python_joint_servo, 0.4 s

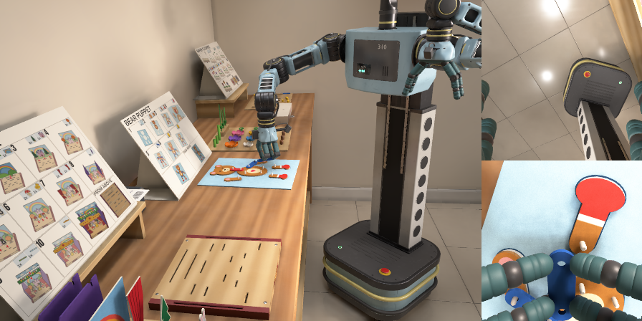R joints 74 23 -88 70 -102 81 160, 551 -117 807, 0 0 -100, 39 92 0, 10, tips 19 -13 109, 19 13 109, -19 13 109, -19 -13 109. L joints 116 86 -86 121 -72 114 -36, 342 356 1086, 0 0 -100, 24 -97 0, 112, tips 19 66 131, 19 -66 131, -19 -66 131, -19 66 131. Torso joints 661. Base. Camera 1393 928 1343, -53 -77 -37, -81 59 -7
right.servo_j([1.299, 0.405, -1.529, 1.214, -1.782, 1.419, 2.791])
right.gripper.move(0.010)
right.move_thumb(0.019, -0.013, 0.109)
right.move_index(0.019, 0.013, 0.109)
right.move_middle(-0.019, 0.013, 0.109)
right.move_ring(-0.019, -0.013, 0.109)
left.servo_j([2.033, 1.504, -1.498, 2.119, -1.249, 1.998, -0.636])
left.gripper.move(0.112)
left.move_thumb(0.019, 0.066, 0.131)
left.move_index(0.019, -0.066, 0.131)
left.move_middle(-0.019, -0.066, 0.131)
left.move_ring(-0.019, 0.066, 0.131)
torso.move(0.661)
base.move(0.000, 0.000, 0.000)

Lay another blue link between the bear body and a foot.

right.servo_j([1.298, 0.374, -1.531, 1.186, -1.783, 1.419, 2.785])
right.gripper.move(0.000)
right.move_thumb(0.019, -0.010, 0.107)
right.move_index(0.019, 0.008, 0.105)
right.move_middle(-0.019, 0.010, 0.107)
right.move_ring(-0.019, -0.010, 0.107)
